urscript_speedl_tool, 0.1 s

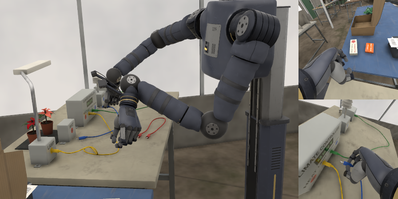R -245 511 1709, -34 94 -5, 16 11 98, 2, tips 18 34 106, 18 57 108, 6 45 63, -10 43 56, -22 42 51. L -130 437 1036, -40 90 -15, -36 0 93, 13, tips 17 -28 106, 17 -67 108, 7 -44 74, -10 -40 66, -21 -40 59. Base. Camera 571, -1 27 96, 100 4 0

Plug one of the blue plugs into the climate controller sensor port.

speedl(in_tool([0.011, 0.216, 0.016, 0.09, 0.00, -0.01]), a=5) # right
rq_move(255) # right
set_thumb([0.000, 0.000, 0.000]) # right
set_index([0.000, 0.000, 0.000]) # right
set_middle([0.000, 0.000, 0.000]) # right
set_ring([0.000, 0.000, 0.000]) # right
set_little([0.000, 0.000, 0.000]) # right
speedl(in_tool([0.000, 0.000, 0.000, 0.00, 0.00, 0.00]), a=5) # left
rq_move(222) # left
set_thumb([0.000, 0.000, 0.000]) # left
set_index([0.000, 0.000, 0.000]) # left
set_middle([0.000, 0.000, 0.000]) # left
set_ring([0.000, 0.000, 0.000]) # left
set_little([0.000, 0.000, 0.000]) # left
set_base([0.000, 0.000, 0.00])
